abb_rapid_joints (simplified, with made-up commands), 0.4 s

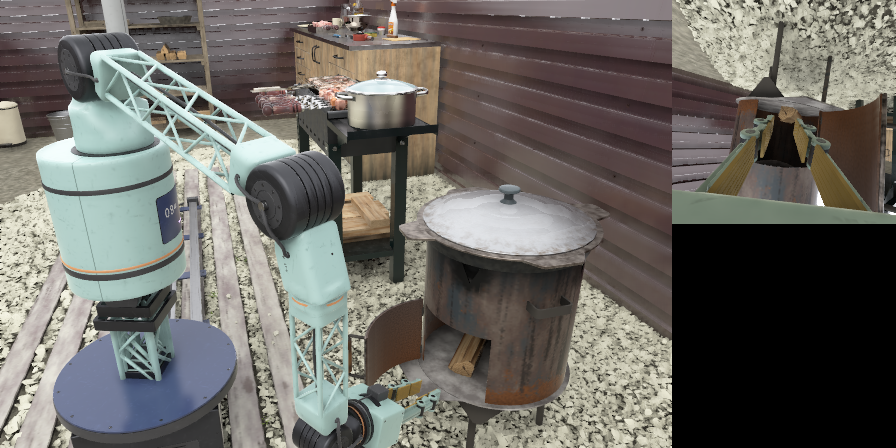R joints 40 99 82 -90 -73 -1, 752 -181 192, 61 74 -30, -77 64 0, 41. Torso joints 52. Base. Camera 652 -1184 1052, -8 91 -40, 100 8 -2
MoveAbsJ [39.8,99.3,81.5,-89.9,-72.5,-1.1], v10, fine, tool0;
g_MoveTo 40.9;
Set_torso [52.1];
Set_base [0.0,0.0,0.0];

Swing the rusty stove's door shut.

MoveAbsJ [47.5,95.0,91.1,-90.7,-67.4,-6.6], v300, fine, tool0;
g_MoveTo 53.0;
Set_base [0.1,-0.1,0.0];
